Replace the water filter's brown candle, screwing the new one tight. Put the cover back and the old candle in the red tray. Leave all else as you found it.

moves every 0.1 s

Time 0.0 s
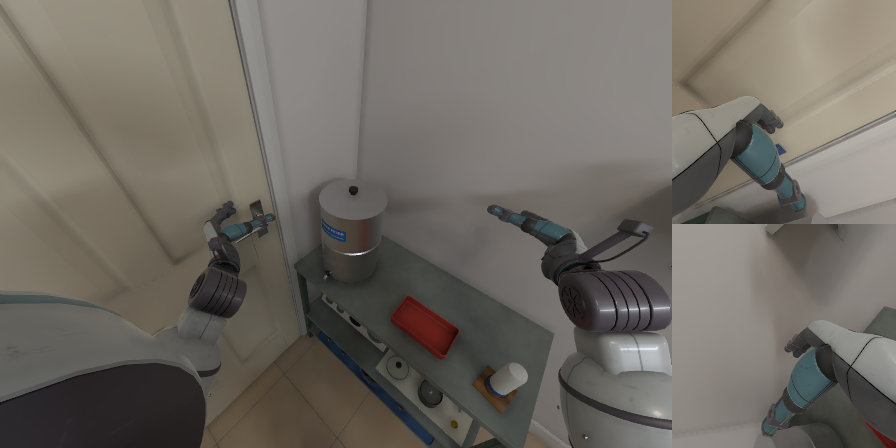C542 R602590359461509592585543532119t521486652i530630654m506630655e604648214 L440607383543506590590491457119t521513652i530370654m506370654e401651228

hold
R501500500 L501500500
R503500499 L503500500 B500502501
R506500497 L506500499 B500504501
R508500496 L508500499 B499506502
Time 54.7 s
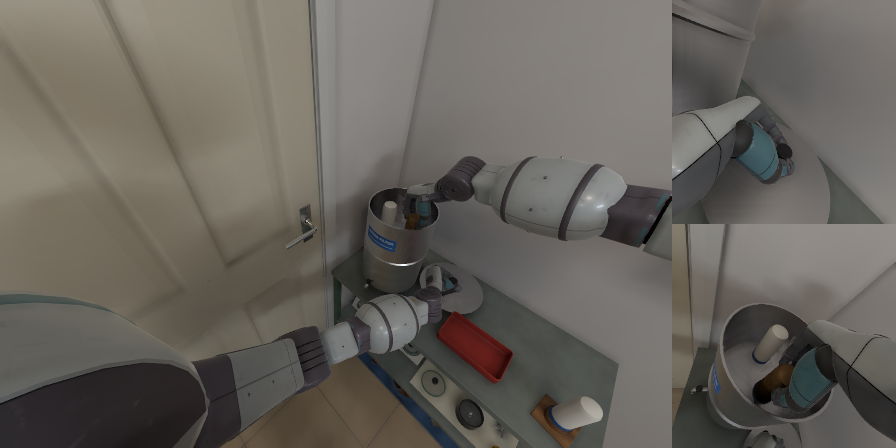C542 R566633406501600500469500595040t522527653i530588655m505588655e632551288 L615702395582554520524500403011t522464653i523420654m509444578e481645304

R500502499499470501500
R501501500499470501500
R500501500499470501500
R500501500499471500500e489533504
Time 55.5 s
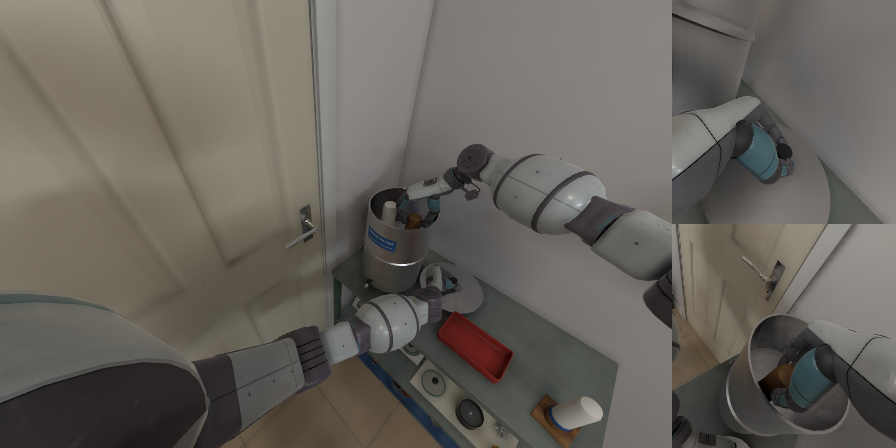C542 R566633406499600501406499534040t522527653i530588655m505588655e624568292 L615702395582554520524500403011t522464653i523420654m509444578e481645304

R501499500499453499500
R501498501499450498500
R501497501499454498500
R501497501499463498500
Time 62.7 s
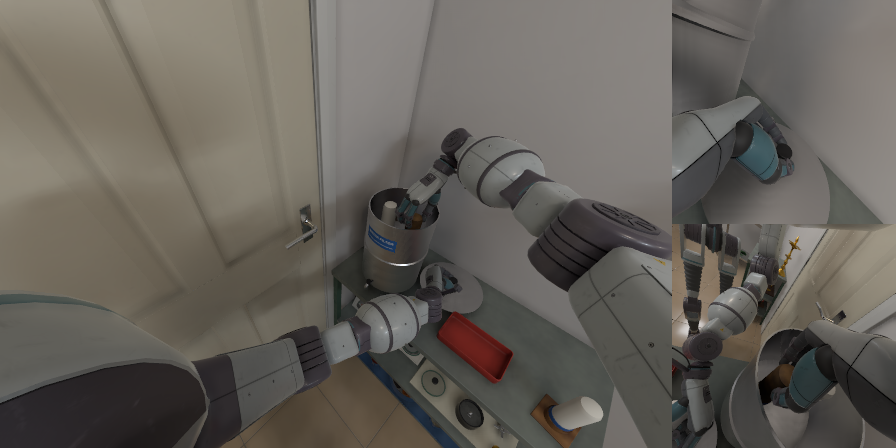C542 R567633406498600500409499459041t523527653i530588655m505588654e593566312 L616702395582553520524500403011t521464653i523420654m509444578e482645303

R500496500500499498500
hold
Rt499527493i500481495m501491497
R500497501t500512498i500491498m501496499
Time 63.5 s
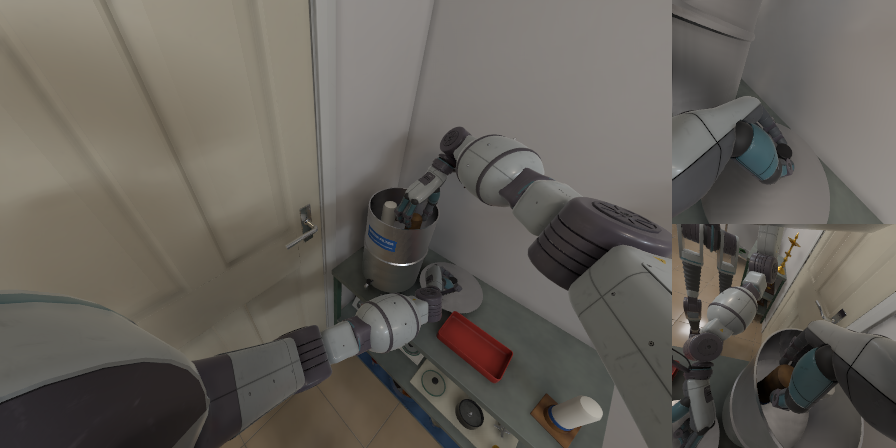C542 R567633406500600500408500462045t523524653i529590655m505590655e593565313 L616702395582554520524500403011t521464653i523420654m509444578e481645304

R500499500500527500500t500499500i500501500m500502500
R501497499501540500500t500496500i500506500m500505500e563509464
R501498498501547501500t499495500m500505500
R500498498501549502500e561498459
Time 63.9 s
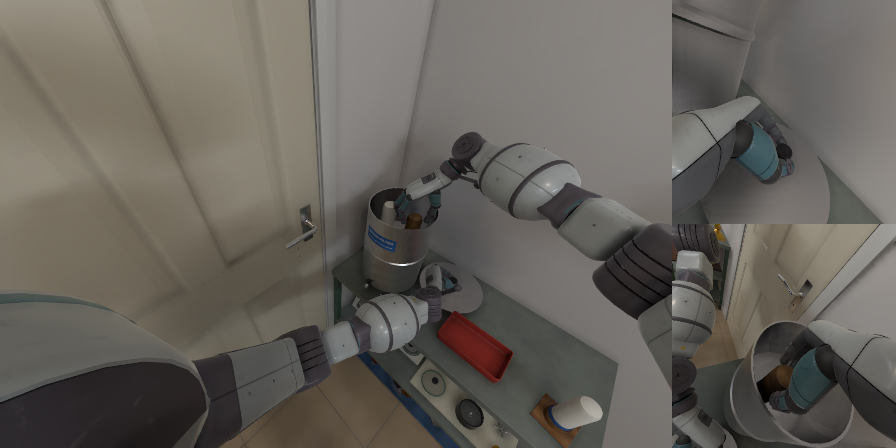C542 R567632407502600499400502508053t522520653i529595655m505594655e613568301 L615702395582554520524500403011t521464653i523420654m509444578e481645304

R499500499501546502500t499499500
R499498500502542501500m501501500e540485470
R498499500502538501500t500501500
R499499500502535501500
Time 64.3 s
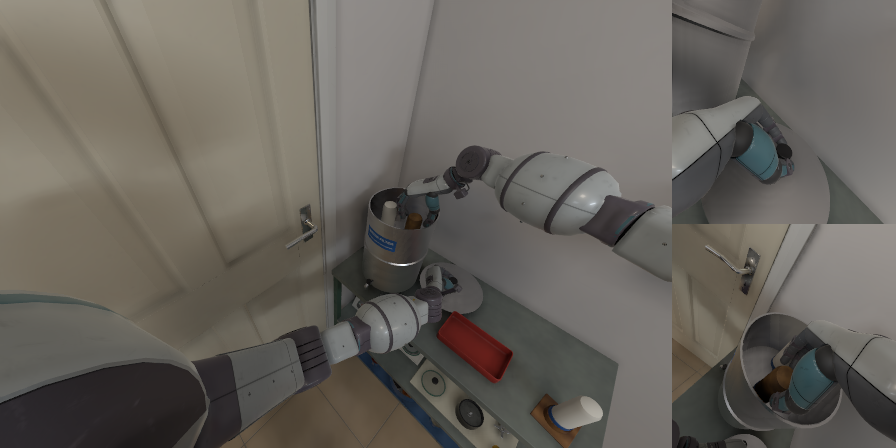C542 R566631406501600499426501567056t522519653i529596655m506596655e629563290 L616702395582554520523500403011t521464653i523420654m509444578e481645304

R499501500501532501500e516480488
R500501500501531501500e511475494
R500500501501531501500e506471498
R500500500501530500500
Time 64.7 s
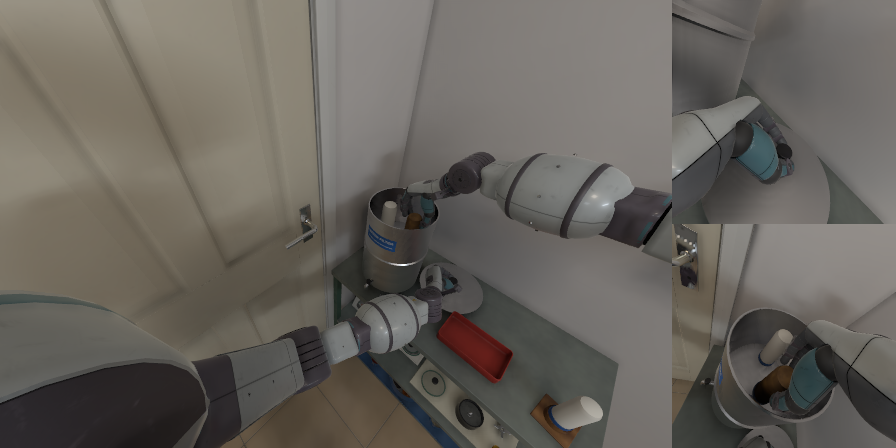C542 R566631406500600500461500592056t522520654i529596655m506596655e633553287 L615702395582554520523500403011t521464653i523420654m509444578e481645304

R500500500501530500500
R499501500500531500500
R500500501500535500500e492498509
R500500502501539499500
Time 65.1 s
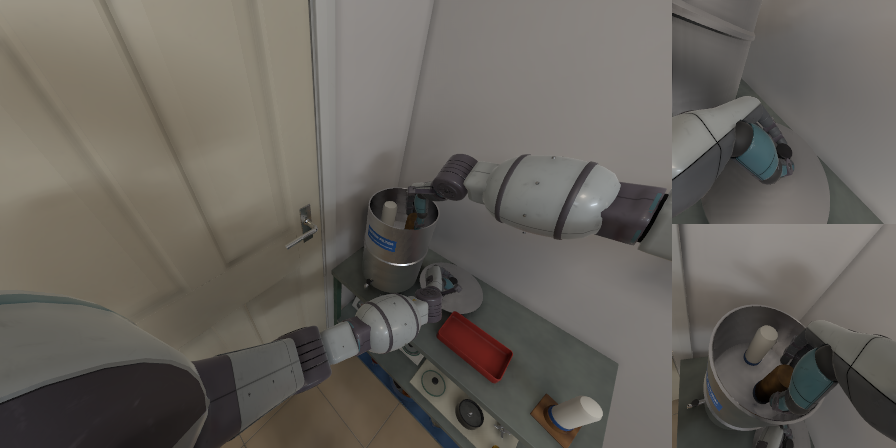C542 R566631406499600499499501600056t522520654i529596655m506596655e632550288 L615702395582554520524500403011t521464653i523420654m509444578e481645304

R500500503501544499500e479502520
R499501502500550499500
R499500502500555499500e461506532
R499503501499557499500
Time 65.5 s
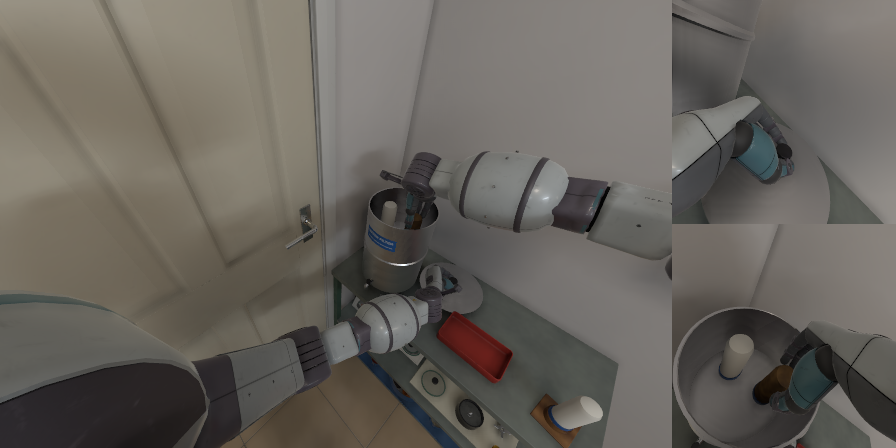C542 R566631407498600501569500572056t522520654i529596655m506596655e622553297 L615702395582554520524500403011t521464653i523420654m509444578e481645304

R500503502499552498500e453510532
R500504501499544498500
R500504500499531498500
R500504499499516499500
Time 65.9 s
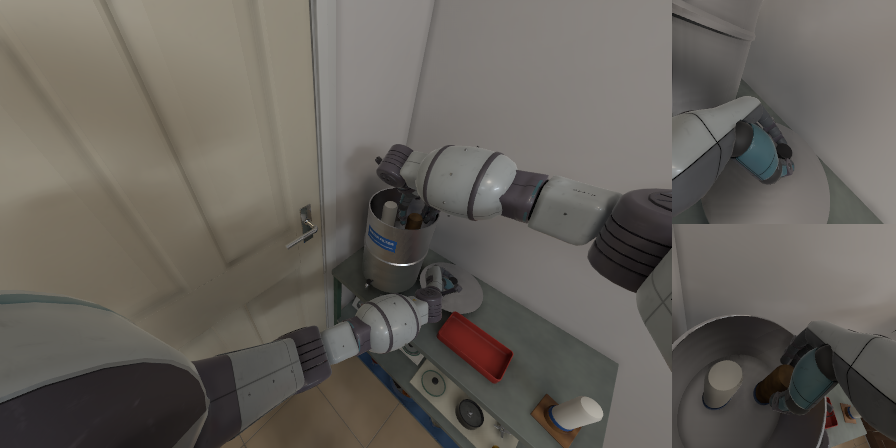C542 R566633407499600501596500529056t522520654i529596655m506596655e607557307 L616702395582553520524500403011t521464653i523420654m509444578e482645303

Lt503472490
hold
hold
Rt500502500i500497500m500498500
R500502500500499500500t500506500i500494500m500494500
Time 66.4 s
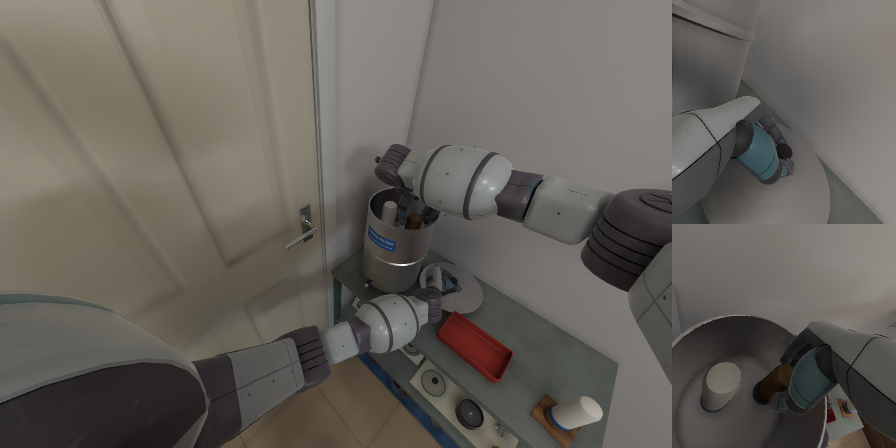C542 R566633407500600500597500525055t522520654i529596655m506596655e605558308 L615702395582554520524500403011t522464653i523420654m509444578e481645304

R500502500
R500502500500499500500t500505500i501494500m500494500
R500501500500498500500t500504500i501499500m500494500
R500501500499496500500t500504499i500496499m500498499
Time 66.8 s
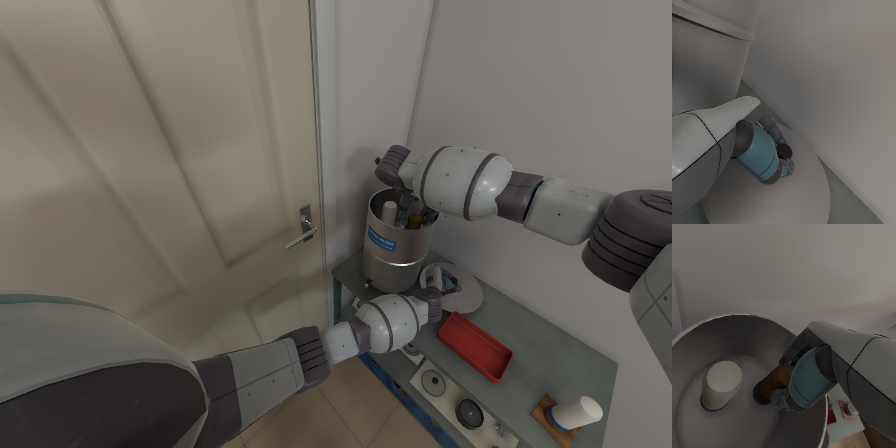C542 R566633407500600501597500526045t522525654i530590655m506590655e605558308 L615702395582554520524500403011t522464653i523420654m509444578e481645304

R500501500499487500500t501516497i499488498m500495498e511494495
R499501500500476500500t501527493i499481495m500492497
R500500500500460500500t502530492i500479495m500490497e536488479
R500500499500449501500t502530492i500478495m500489497
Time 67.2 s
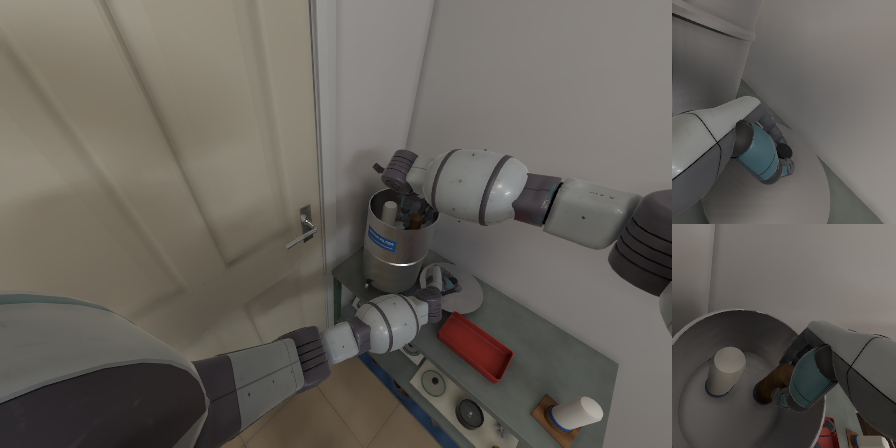C542 R566633407501600500588499548041t521527653i529589655m506589654e613555303 L616702395582554520523500403011t522464653i523420654m509444578e481645303

R500501498499443501500t503530492e545489467
R500501498500443501500
R500501498500449501500i499479494e531490473
R501501498500455502500e522487481
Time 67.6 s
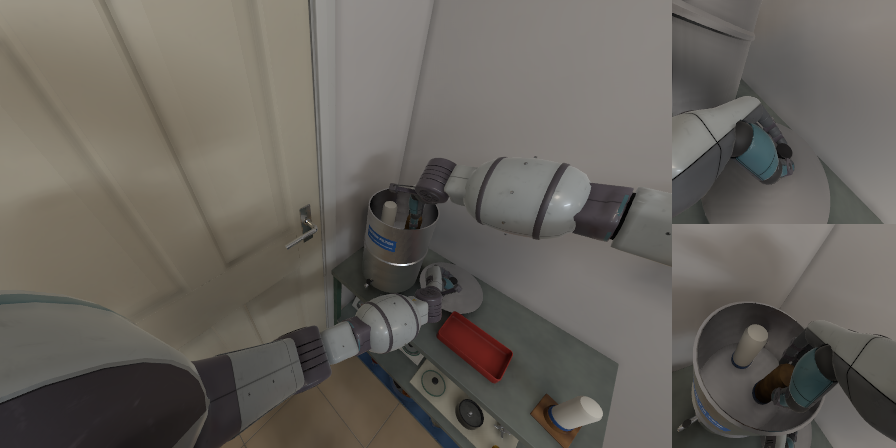C542 R565633407502600500522499598041t522527653i530589655m505588654e628551292 L615702395582554520523500403011t522464653i523420654m509444578e481645304

R501501499499460502500
R501501499499465501500
R501501499499469501500
R501501500499470501500
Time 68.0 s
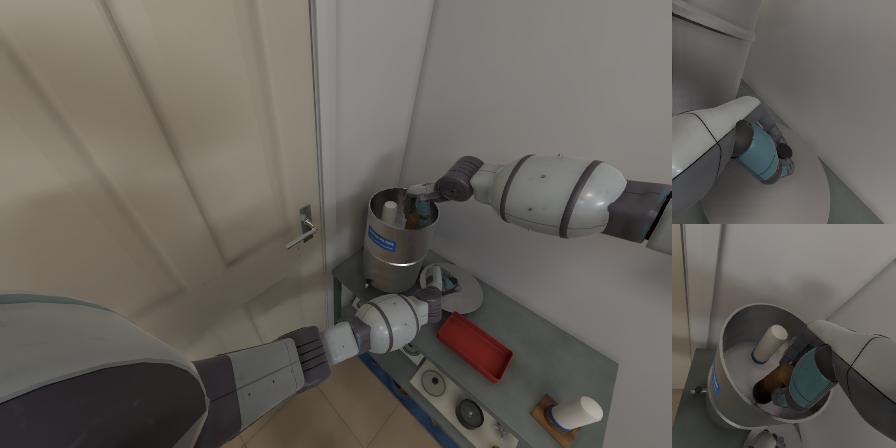C542 R566633406501600500477500597041t522527653i529589655m505588654e632548288 L615702395582554520523500403011t522464653i523420654m509444578e481645304

R501501500499471501500
R501501500499471501500
R501501500499471501500
R500500500499470501500e490539504
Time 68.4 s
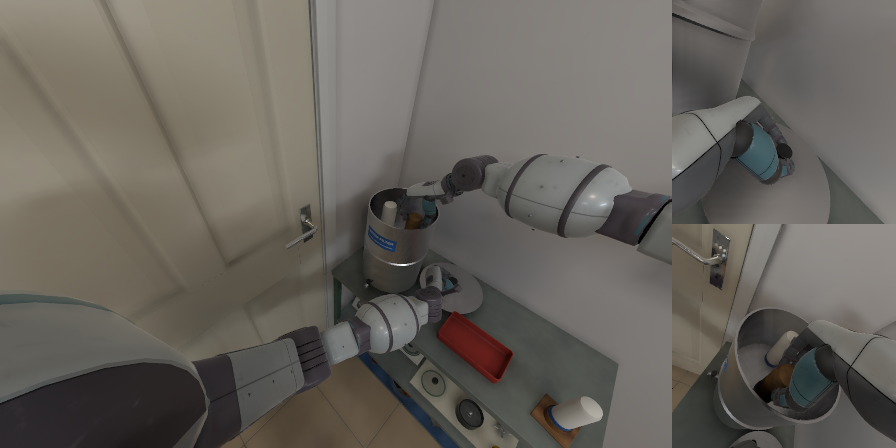C542 R566633406500600501436500577041t522527653i529588655m505588654e632556288 L615702395582554520524500403011t522464653i523420654m509444578e481645304

R501500500499469500500e484542507
R501500500499465500500
R501500500499461499500
R501499501499457499500
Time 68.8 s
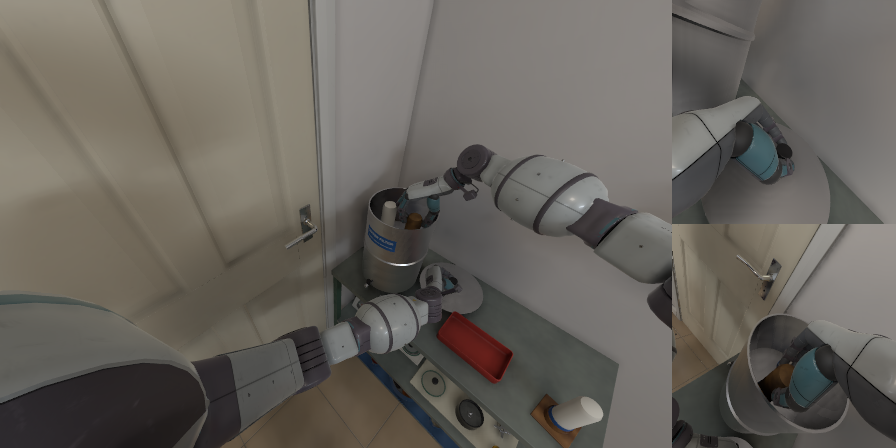C542 R566633406500600501408500538041t522527653i529588654m505588654e623569293 L615702395582554520524500403011t522464653i523420654m509444578e481645303

R501498501499452499500e447496540
R500498501499451499500
R500497501499455499500
R500497501498465498500
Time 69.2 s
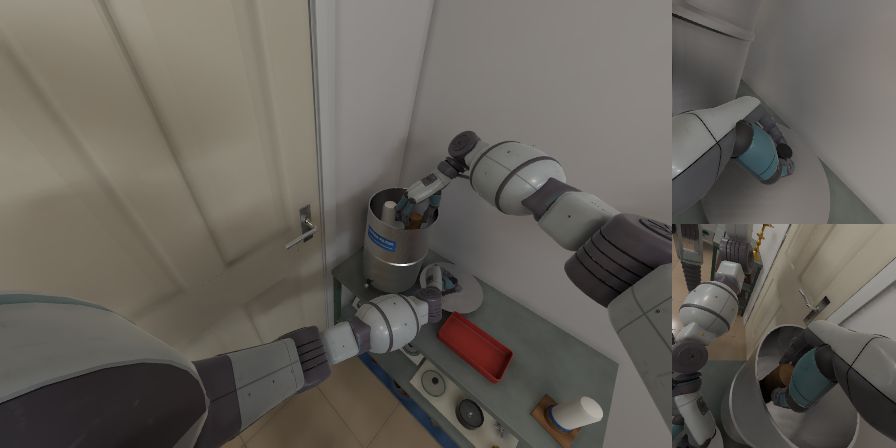C542 R566633406499600501402499482041t522527653i529588655m505588654e602567308 L615702395582554520524500403011t522464653i523420654m509444578e481645303

R500498500499481498500
R500499500499493498500
hold
hold
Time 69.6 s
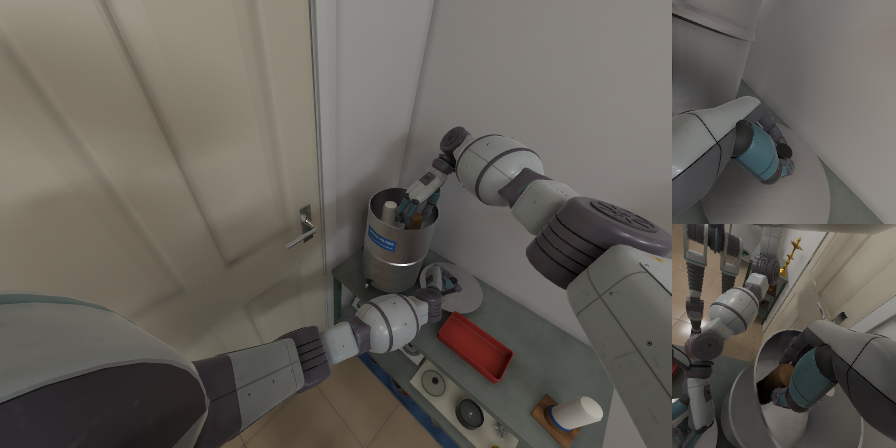C542 R567633406499600500409499458041t522527653i529588655m505588654e592565313 L615702395582554520524500403011t522464653i523420654m509444578e481645303

R501484500500502499500
R500471500500504499500e517485496
R501465500500514500500e531484488
R500472499500524501500
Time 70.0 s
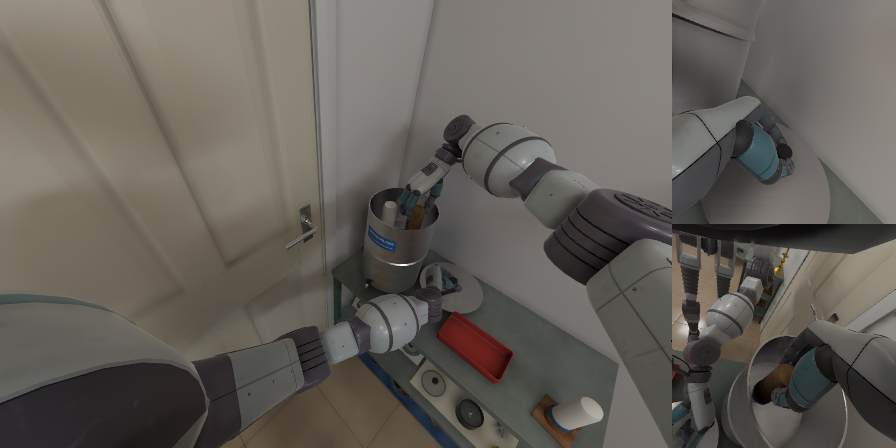C542 R567623406501600500406501465041t522527653i529588655m505588654e599561311 L616702395582554520524500403011t522464653i523420654m509444578e482645303

R500475499500530501500
R500475500500531501500
R499476500501531501500e541493474
R499476500501531501500e539490474
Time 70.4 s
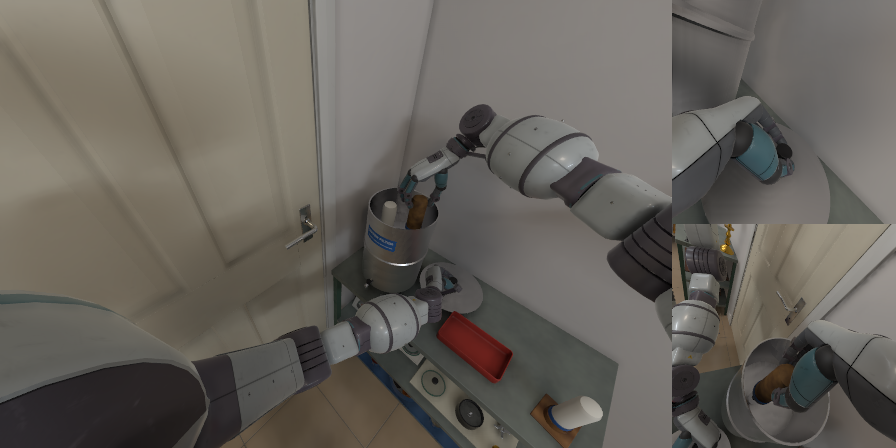C542 R566615406501600499400501501041t522527653i529588655m505588654e615559301 L615702395582554520524500403011t522464653i523420654m509444578e481645304

R499475500501531501500e535487475
R500476500501532501500e531486476
R500476500501532501500t501531491m501490497e528482478
R500475500501531501500e524478480
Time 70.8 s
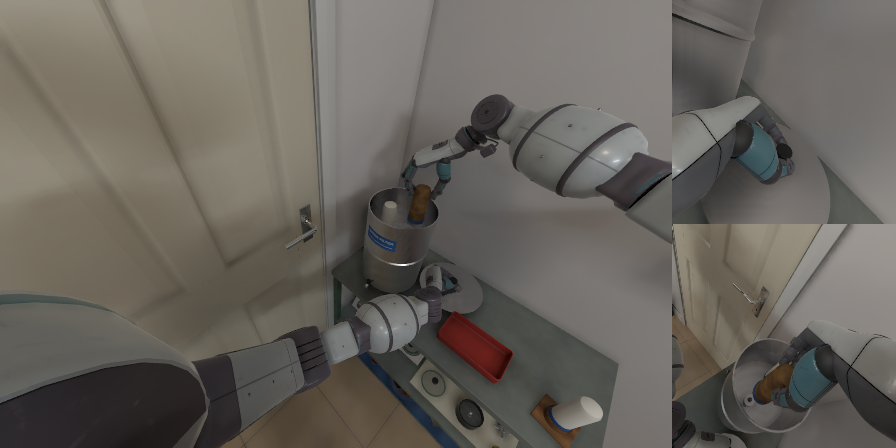C542 R566604406501600500412501548041t521527653i529588655m505588654e628552292 L615702395582554520524500403011t522464653i523420654m509444578e481645304

R499476500501531501500e520475482 Lt501472490
R499475501501531501500e516472485
R499475501501531501500e512469487
R500477498501530501500e510469488
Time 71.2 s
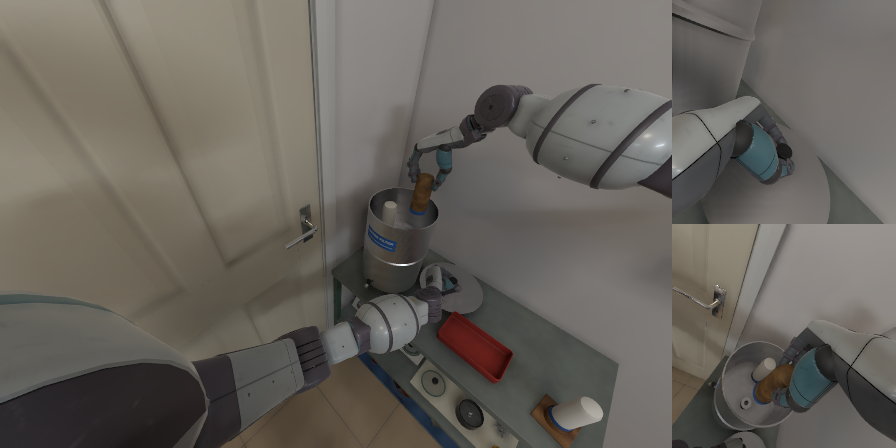C542 R566594406500600499441501581041t521527653i529588655m505588654e634541286 L615702395582554520524500403011t522464653i523420654m509444578e481645303

R504479487502529504500e517475479
R509484472503527508500e527484466
R516492455504522513500e539498449
R519497443505517516500e544509437
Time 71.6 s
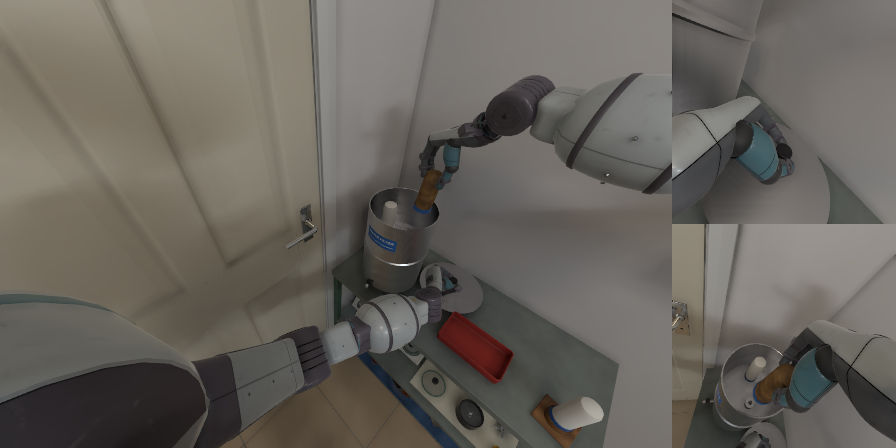C542 R568588396491600504474493596041t521527653i529588655m505588654e644534273 L616702395582553520523500403011t521464653i523420654m509444578e482645303

R521502437505515517500e544518428
R520503436505514517500e539521425
R520503438506514518500e533522422
R520507438506515518500e527524419
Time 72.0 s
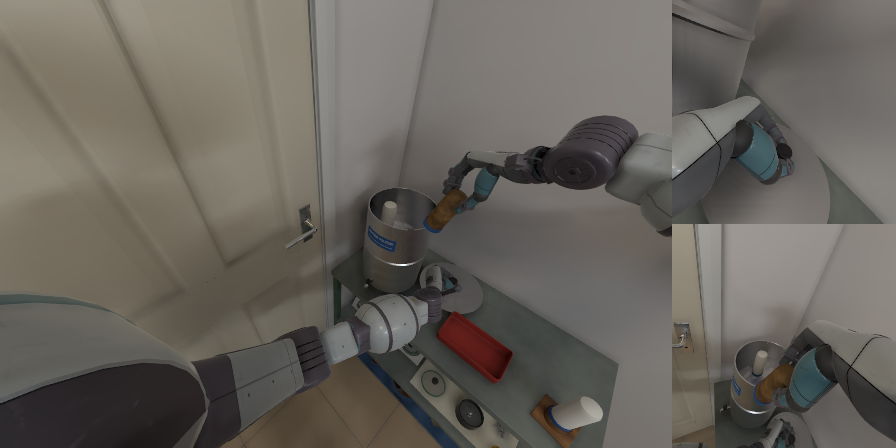C542 R575588372471594517498481598041t520527653i529588655m505588654e660542243 L615702395582554520523500403011t521464653i523420654m509444578e481645303

R522513440506516519500
R524519443506516520500t503530492m501489497
R526527451505515519500
R525531459505514518500e501520433
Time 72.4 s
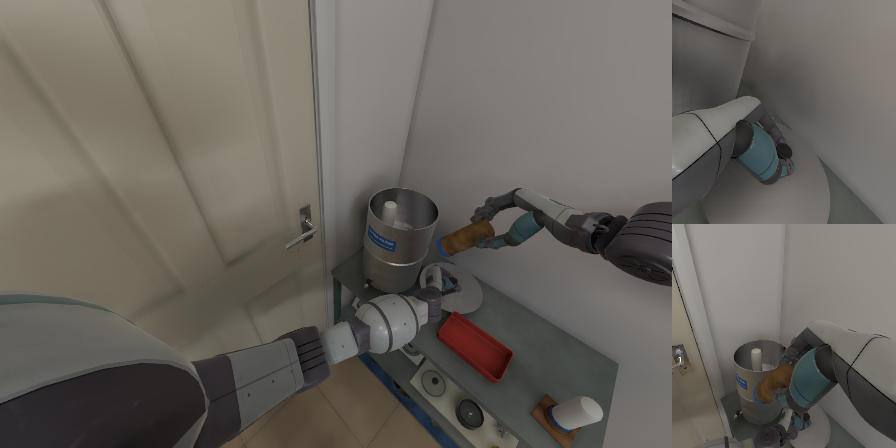C542 R584595350454582534525476594041t520527653i529588655m506588654e666553210 L615702395582554520523500403011t521464653i523420654m509444578e481645304

R522532469505513516500e498515446
R519531477504511514500
R517531483503509512500
R518531485503509511500t504531492
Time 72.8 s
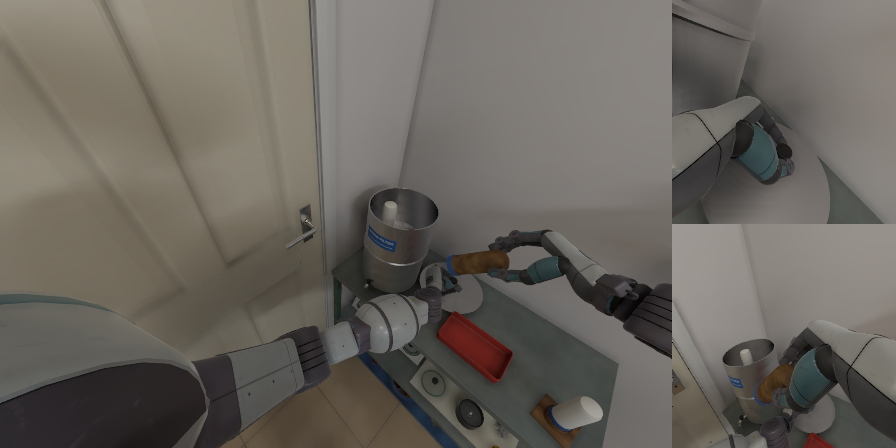C542 R592607340445569547544477587041t520527653i529588655m506588654e665560192 L615702395582554520523500403011t521464653i523420654m509444578e481645304

R517531487503509510500
R516531489503508509500
R515530491504508509500
R516531491504508509500
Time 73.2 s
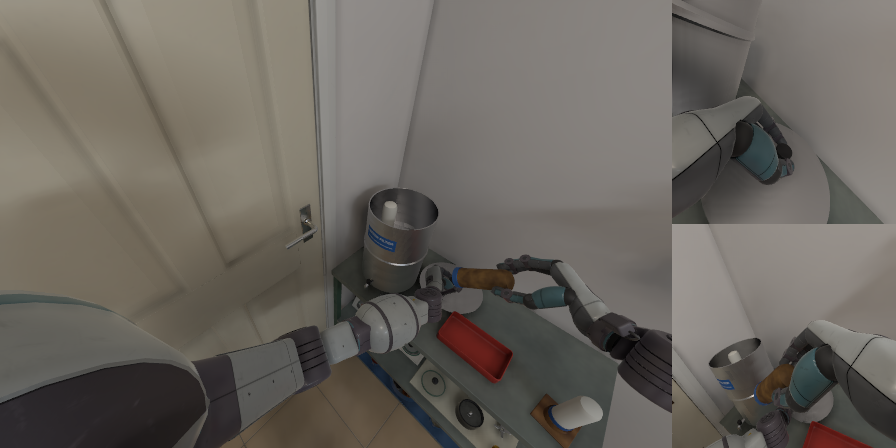C542 R597617336443561555555479581041t521527653i529588655m506588654e662567183 L615702395582554520523500403011t521464653i523420654m509444578e481645304

R516531491503508509500
R515530491503508509500e492520487
R515530491504508510500e491521487
R513528492504507509500
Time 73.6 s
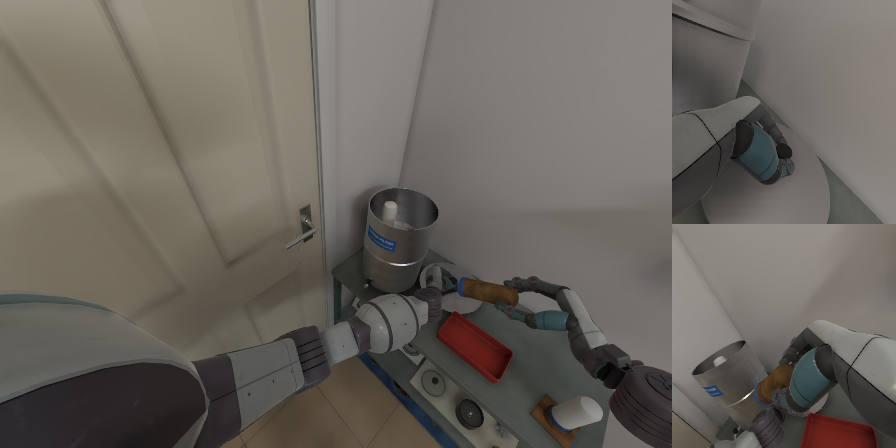C542 R605631332442550565567484572041t521527653i529588655m506588654e659575177 L615702395582554520523500403011t521464653i523420654m509444578e481645304

R511523494503506507500
R509518495502505505500
R508517496502505505500e491520490
R508518496502505505500e485529486
